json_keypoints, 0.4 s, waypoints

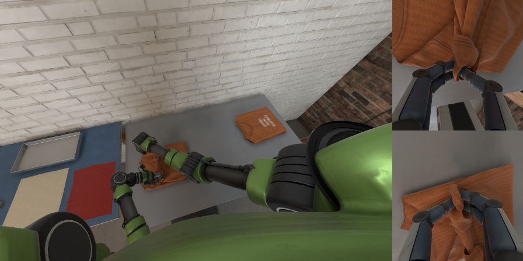R 531 167 74, 14 -36 -92, -16 -93 34, 3, tips 0 -9 143, 12 11 145, -12 11 145. L 326 169 74, 0 -35 -94, 19 -92 34, 3, tips 0 9 143, 12 -11 145, -12 -11 145. Base. Head -15 58. Camera 99 -16 931, 51 -14 -85, -26 -97 0
{"right": {"points": [514.4, 210.3, 184.8, 533.0, 177.7, 70.3, 529.3, 156.5, 78.0], "thumb": [0.0, -8.9, 142.5], "index": [11.5, 10.8, 145.3], "middle": [-11.5, 11.2, 145.5]}, "left": {"points": [325.5, 210.9, 187.0, 327.9, 158.6, 78.4, 323.5, 179.8, 70.5], "thumb": [0.0, 9.2, 143.0], "index": [11.5, -10.7, 144.9], "middle": [-11.5, -11.2, 145.2]}, "base": [0.0, 0.0, 0.000], "head": [-0.260, 1.013]}

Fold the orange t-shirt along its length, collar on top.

{"right": {"points": [513.5, 216.2, 164.2, 532.1, 184.8, 49.5, 529.3, 166.1, 55.9], "thumb": [0.0, -0.3, 138.7], "index": [11.5, 3.2, 142.6], "middle": [-11.5, 2.7, 142.1]}, "left": {"points": [324.7, 219.7, 165.0, 326.9, 168.9, 55.8, 323.4, 187.4, 49.0], "thumb": [0.0, 0.2, 138.9], "index": [11.5, -2.8, 141.8], "middle": [-11.5, -4.0, 142.6]}, "base": [0.0, 0.1, 0.000]}
